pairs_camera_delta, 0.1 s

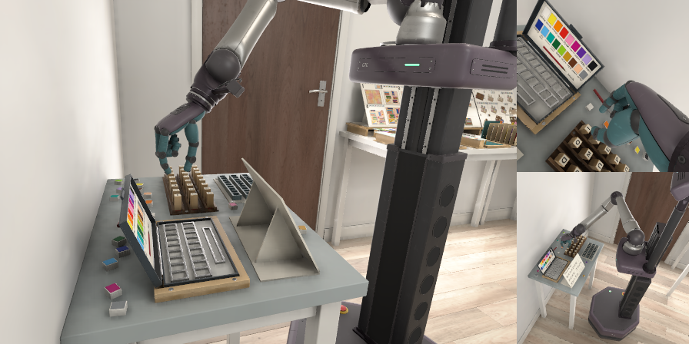R -171 -11 692, -5 96 28, -81 12 -57, 16, tips 15 25 125, 16 68 126, 6 44 75, -10 40 66, -21 39 60. Base. Camera 300, 5 -96 -28

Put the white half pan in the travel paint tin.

position x=-27 y=+38 z=-5 rotation rx=-0.5 ry=+8.7 rz=+2.4 thumb thumb_x=+0 thumb_y=+0 thumb_z=+0 index index_x=+0 index_y=+0 index_z=+0 middle middle_x=+0 middle_y=+0 middle_z=+0 ring ring_x=+0 ring_y=+0 ring_z=+0 little little_x=+0 little_y=+0 little_z=+0 | base forward=+0 left=+0 turn_left=+0.0
